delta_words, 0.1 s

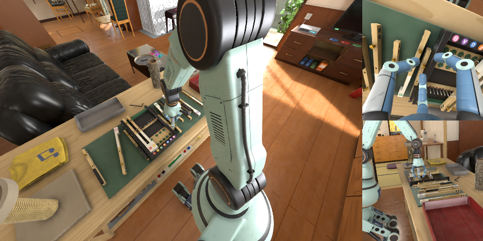R -46 583 411, -1 100 0, -85 -1 -53, 40, tips 0 -15 147, 29 17 146, -30 17 147. Base. Camera 673, 0 82 57, 100 0 0

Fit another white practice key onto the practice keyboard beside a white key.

R right 11 down 20 ccw 7 tipright 1 close 1t500500500i500500500m500500500 B500500500
